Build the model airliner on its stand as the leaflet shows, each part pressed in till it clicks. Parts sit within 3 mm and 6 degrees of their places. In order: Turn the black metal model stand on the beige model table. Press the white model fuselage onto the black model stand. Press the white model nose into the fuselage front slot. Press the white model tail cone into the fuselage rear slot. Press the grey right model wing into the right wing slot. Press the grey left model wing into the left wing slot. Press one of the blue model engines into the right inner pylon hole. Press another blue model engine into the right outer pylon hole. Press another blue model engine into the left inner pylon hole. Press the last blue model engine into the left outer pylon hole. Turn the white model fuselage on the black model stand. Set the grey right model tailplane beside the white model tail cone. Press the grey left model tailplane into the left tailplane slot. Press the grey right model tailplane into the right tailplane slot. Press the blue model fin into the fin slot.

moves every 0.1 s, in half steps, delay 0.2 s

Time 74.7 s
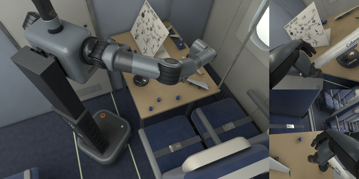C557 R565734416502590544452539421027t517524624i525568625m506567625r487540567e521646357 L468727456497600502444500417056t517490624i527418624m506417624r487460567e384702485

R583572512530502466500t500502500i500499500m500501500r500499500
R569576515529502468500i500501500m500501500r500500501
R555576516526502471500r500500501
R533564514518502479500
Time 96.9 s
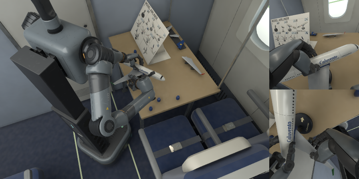C557 R476742424442518579509598485017t516530623i525564625m506564624r487542561e451684319 L490737444539590482446506416030t517475623i526431624m506427625r487458557e381707478

R516500479r500499504
R526500465t500501500
R531498457
R532490459498504501500t500497500i500504500m500504500r500500501
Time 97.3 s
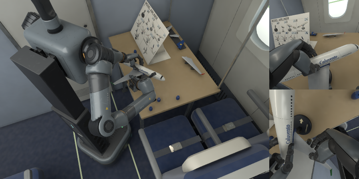C557 R479742420442518579509598485017t516530623i525563625m506563624r487541566e451682318 L490737444539590482446506416030t517475623i526431624m506427625r487458557e381707478

R532478465496510501500t500496500
R536458476492516501500m500503500
R541436491490522502500e489486493
R551426507488528502500e500498500
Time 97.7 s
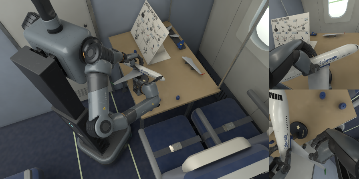C557 R486737412447520583508598481023t516527623i525567625m506567624r487541567e450676315 L489737444539590482446506416030t517475623i526431624m506427625r487458557e381707478

R564430519486532503500
R577440531484534504500
R587454540484536504500
R591466545484538504500
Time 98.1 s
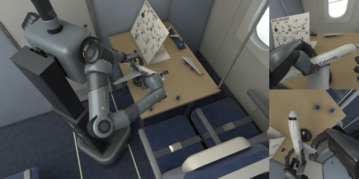C557 R500722416467528590501595470024t516527623i525567625m506567624r487541567e455676315 L489737444539590482446506416030t517475623i526431624m506427625r487458557e381707478

R593478549484538504500
R592486554484538502500
R591494556484538502500
R591500556484536502500 Lt507449471m500533483r500499499
